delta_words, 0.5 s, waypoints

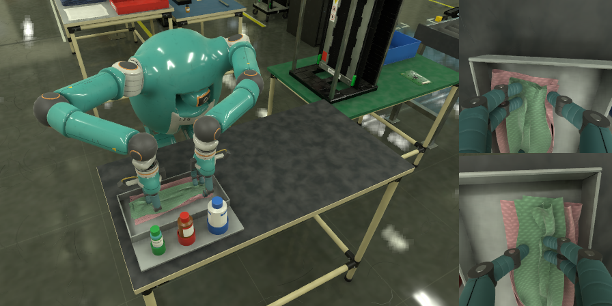R -218 767 653, -3 100 8, -44 -8 89, 20, tips 0 -18 145, 12 19 147, -12 19 147. L -78 766 718, -10 99 3, 44 7 -90, 35, tips 0 25 145, 12 -27 146, -12 -26 147. Base. Camera 798, 1 66 76, 100 -1 0

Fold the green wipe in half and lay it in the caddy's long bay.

R right 9 down 3 near 19 tipaway 0 open 4t500494502i500500500m500500500 L right 7 down 3 near 13 tipaway 0 open 5t500505501i500500500m500500500 B500500500
